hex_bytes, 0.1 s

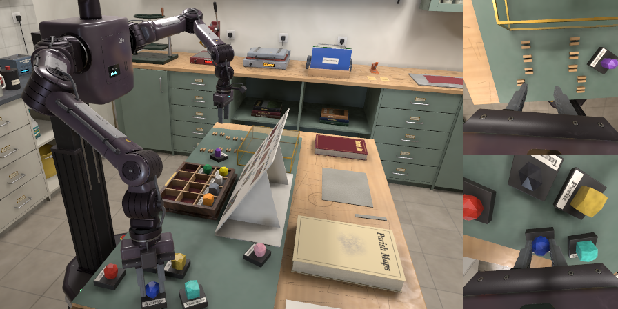R -167 627 561, 6 97 -21, 96 0 27, 30. L -25 550 1443, 0 100 0, -39 0 -92, 50. Base. Camera 673, 1 45 89, 100 -2 0

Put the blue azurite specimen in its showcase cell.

8128047FD800800800FFF8008008008008008008B0800800800
